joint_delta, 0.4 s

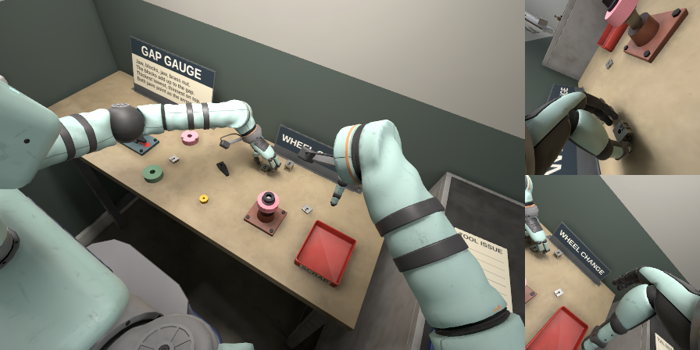R joints 80 90 -47 122 -129 94 -153, 485 -281 1094, 0 0 -100, 100 0 0, 81, tips 13 -10 103, 18 89 104, 3 90 105. L joints 78 20 -58 49 108 -64 -39, 624 -24 842, 18 1 -98, -7 100 0, 38, tips 12 -14 105, 18 -65 105, 3 -65 105. Torso joints 221. Base. Camera 111 -298 1507, 55 30 -78, 56 -83 8

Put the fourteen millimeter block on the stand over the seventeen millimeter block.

L494494501491495506490499t500499500i500501500m500501500 B500500500
